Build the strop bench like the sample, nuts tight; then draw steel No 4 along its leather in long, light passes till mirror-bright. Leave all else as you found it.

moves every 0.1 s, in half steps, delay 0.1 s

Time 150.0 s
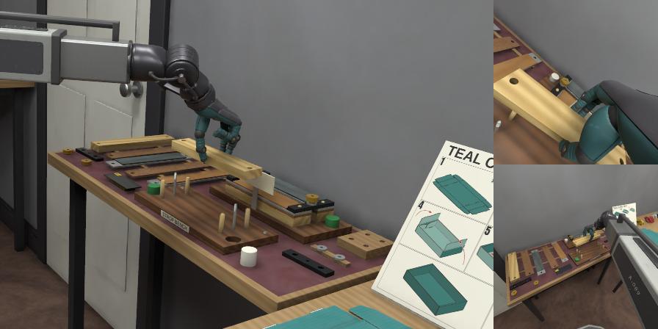C516 R487598592502600502578497563044t515516622i524576623m506576623r492529565l483531557e442548569

R506550491
R503536497t502528492i499485497m500486496
R502518499t502525494i499487498m500487497
R500506500500500500500t502522494i499488498m500489497
Rt502523494m499488497
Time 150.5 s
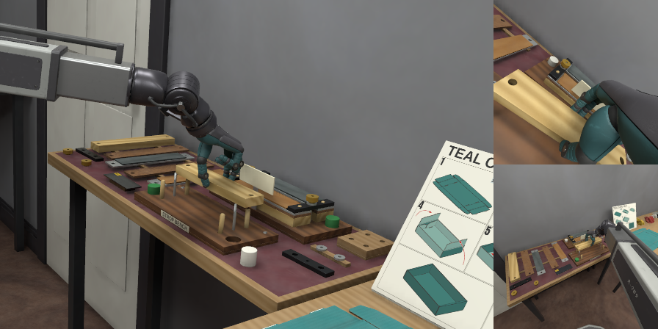C516 R488607591502600502579497562044t514516622i524575623m507576623r492529565l483531557e442555568

Rt502525493
Rt503529492i498485498m499485496
R502498500t503530491
Ri498484497m500484495
R501498502
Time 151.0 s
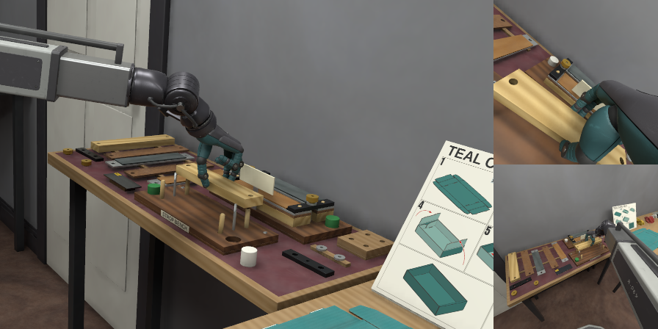C516 R487606591502600502579497562044t514516622i524576623m506576623r492529565l483531557e442554568

hold
hold
hold
R500502500500502500500
R500506500t504531491
R500510500500504502500
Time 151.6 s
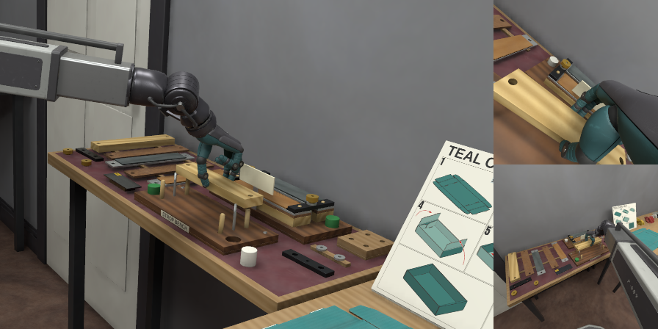C516 R487607591502600502579497561044t514516622i524575623m507576623r492529565l483531557e442555568

R500510500
R500508498
R502506499
R504506501
R501504504
